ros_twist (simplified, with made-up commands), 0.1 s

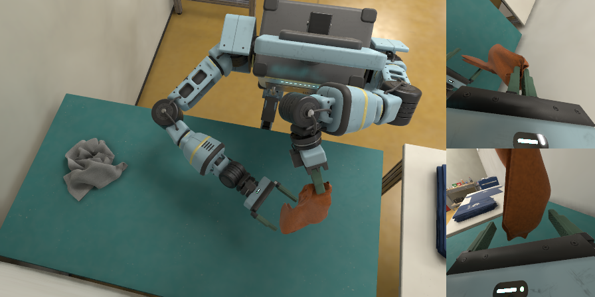R 582 4 968, 43 90 -10, 90 -43 3, 110. L 587 56 1273, 54 41 -74, 73 20 65, 6. Base. Camera 901 -79 2106, -40 -12 -91, -21 98 -4

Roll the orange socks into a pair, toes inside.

right_twist: {linear: {x: 0.000, y: 0.000, z: 0.000}, angular: {x: 0.00, y: 0.00, z: 0.00}}
right_gripper: {position: 0.110}
left_twist: {linear: {x: -0.030, y: -0.007, z: -0.001}, angular: {x: -0.14, y: -0.05, z: 0.25}}
left_gripper: {position: 0.007}
cmd_vel: {linear: {x: 0.000, y: 0.000}, angular: {z: 0.00}}
